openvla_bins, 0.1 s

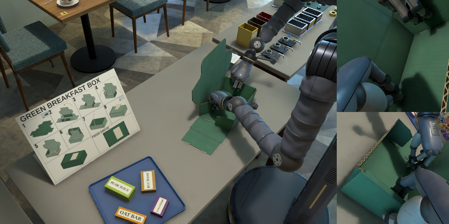R 340 -116 1535, -14 68 72, -55 55 -62, 12, tips 15 30 124, 23 58 123, 6 58 123, -10 43 53, -22 41 51. L 215 -21 1456, -31 49 81, 12 87 -48, 0, tips 11 -44 122, 21 -41 122, 5 -55 127, -10 -44 56, -22 -42 50. Base. Camera 1071, 0 -69 -72

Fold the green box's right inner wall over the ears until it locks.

128 128 128 129 129 127 0 128 127 128 128 128 128 128 128 128 128 128 128 128 128 128 128 128 128 128 128 128 0 128 128 128 128 128 128 128 128 128 128 128 128 128 128 128 128 128 128
